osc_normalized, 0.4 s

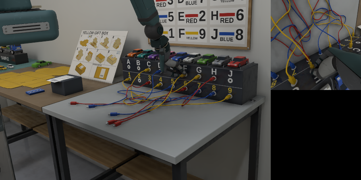R 686 125 100, 76 -36 -55, -18 69 -70, 1, tips 16 37 124, 15 60 126, 6 45 62. Base. Camera -28 -909 407, 41 87 -28, 89 -44 -7

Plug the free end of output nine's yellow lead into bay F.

[-0.146, 0.017, 0.064, 0.001, 0.002, 0.015, 0.69, -0.006, -0.072, 0.002, -0.006, 0.051, -0.005, 0.000, -0.003, 0.021, 0.000, 0.000, 0.000]
